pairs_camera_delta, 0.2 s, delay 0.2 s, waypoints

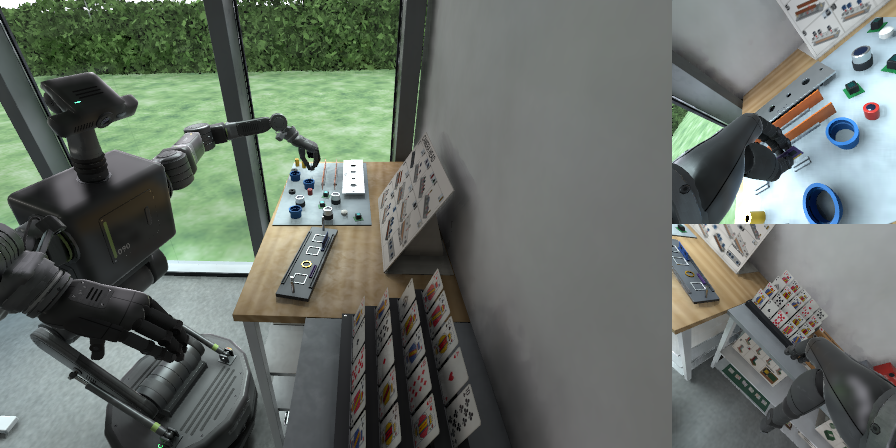R -287 179 507, 3 83 55, 99 -12 12, 96, tips 15 -12 123, 21 106 124, 4 106 125, -13 107 122, -28 104 102. L -104 -240 1452, 11 83 54, -99 7 9, 0, tips 15 -40 124, 24 -53 125, 6 -53 125, -10 -40 62, -21 -39 56. Base. Camera 654, -3 -83 -55

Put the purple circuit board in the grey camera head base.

R: position x=+0 y=+0 z=+0 rotation rx=+0.1 ry=-0.2 rz=+0.0 | L: position x=+0 y=-16 z=-11 rotation rx=+0.0 ry=-0.1 rz=+0.1 grip=+1 thumb thumb_x=+1 thumb_y=-14 thumb_z=-6 index index_x=-2 index_y=+7 index_z=-3 middle middle_x=+0 middle_y=+7 middle_z=-4 ring ring_x=+0 ring_y=+0 ring_z=-4 little little_x=+0 little_y=+0 little_z=-3 | base forward=+0 left=+0 turn_left=+0.0
